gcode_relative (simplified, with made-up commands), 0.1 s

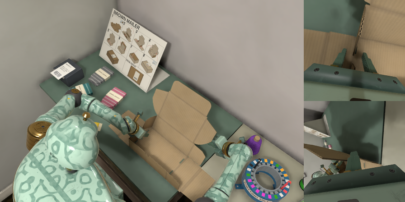R 627 -189 120, 14 73 -67, 9 -69 -72, 0. L 485 135 28, 51 -2 -86, -4 -100 -1, 48. Base. Camera -30 -419 1258, 45 43 -79, 69 -72 0

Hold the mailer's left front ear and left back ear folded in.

T1 G91 G1 X-15.8 Y1.8 Z4.1 A2.1 B0.8 C0.4 S0.0
